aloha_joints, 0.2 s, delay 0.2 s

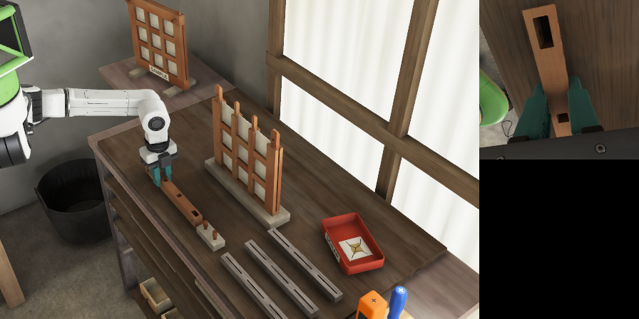R joints -52 68 103 88 -67 -78 72, 788 10 889, 0 0 -100, 91 -41 0, 24. Torso joints 547. Base. Camera -140 -813 1980, 66 39 -64, 51 -86 0
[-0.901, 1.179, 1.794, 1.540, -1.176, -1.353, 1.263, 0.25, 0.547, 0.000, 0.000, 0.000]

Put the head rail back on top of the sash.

[-0.863, 1.289, 1.709, 1.615, -1.281, -1.450, 1.200, 0.00, 0.548, 0.000, 0.000, 0.000]
